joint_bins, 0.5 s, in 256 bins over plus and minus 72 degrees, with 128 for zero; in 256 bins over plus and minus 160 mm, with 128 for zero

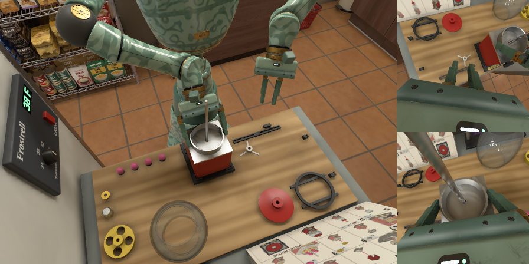R joints 87 27 -122 104 45 -75 -50, 531 -128 166, 72 -1 -70, -1 -100 0, 110. L joints 111 23 -137 107 58 -34 -90, 506 82 221, 48 -30 -82, -53 -85 0, 24. Torso joints 504. Base. Camera 900 -261 792, -53 15 -84, 34 94 -4

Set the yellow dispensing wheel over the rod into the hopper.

140 137 132 153 144 110 133 255 128 128 128 128 128 128 128 55 128 128 128 128
